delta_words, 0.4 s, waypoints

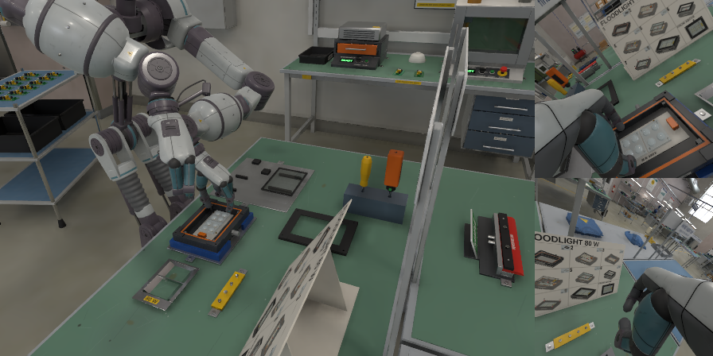R -188 442 690, 1 100 0, 25 -1 -97, 4, tips 25 41 133, 27 76 135, 9 54 93. L -175 672 966, 1 100 -1, -92 1 40, 32, tips 21 -22 153, 22 -94 154, 9 -54 87. Base. Camera 1550, -2 51 86, 100 3 0

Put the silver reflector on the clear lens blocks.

R right 0 close 1t500500500i500500500m500500500 L up 13 tipaway 0 open 1t500500500i500500500m500500505 B500500500
